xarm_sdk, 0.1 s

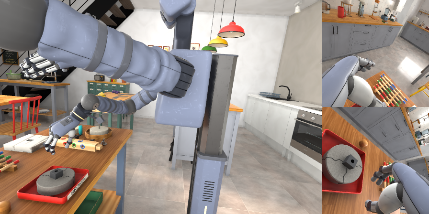R 506 109 112, 32 -13 -94, 40 92 1, 43, tips 15 18 125, 24 76 126, 6 76 125, -10 41 64, -22 40 58. L 471 193 431, 75 -30 -58, -37 -93 0, 96, tips 15 12 123, 21 -106 124, 4 -106 125, -13 -107 122, -28 -104 102. Base. Camera 54 682 436, 9 -98 -19, -99 -10 8
right.set_servo_cartesian([505.6, 109.0, 112.3, 179.6, 20.0, 156.1])
right.set_gripper_position(384)
right.move_thumb(15.2, 17.5, 124.6)
right.move_index(24.3, 76.2, 125.8)
right.move_middle(6.1, 75.7, 125.4)
right.move_ring(-10.1, 40.7, 64.2)
right.move_little(-22.0, 39.7, 57.9)
left.set_servo_cartesian([470.9, 193.4, 431.2, 180.0, -54.2, -21.6])
left.set_gripper_position(850)
left.move_thumb(15.0, 12.0, 123.1)
left.move_index(21.1, -105.6, 124.2)
left.move_middle(3.9, -106.2, 125.3)
left.move_ring(-12.6, -106.9, 121.5)
left.move_little(-28.2, -104.4, 102.2)
base.move(0.0, 0.0, 0.0)

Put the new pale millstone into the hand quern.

right.set_servo_cartesian([533.0, 63.5, 113.4, 179.5, 20.1, 151.6])
right.set_gripper_position(383)
right.move_thumb(15.2, 17.8, 124.6)
right.move_index(24.3, 76.6, 125.8)
right.move_middle(6.5, 76.5, 125.4)
right.move_ring(-10.1, 40.6, 65.8)
right.move_little(-21.7, 39.9, 58.0)
left.set_servo_cartesian([470.8, 193.5, 431.5, 180.0, -54.2, -21.6])
